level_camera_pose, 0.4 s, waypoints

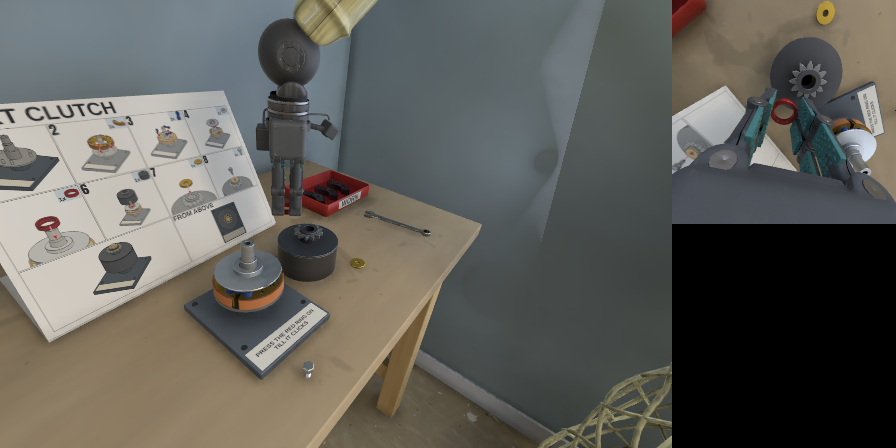R -64 252 505, 0 100 1, 13 1 -99, 30. Camera 375, 5 50 86, 100 -10 0
R484563376500600501513501401030

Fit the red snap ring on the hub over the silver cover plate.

R478556350500600500513500401020
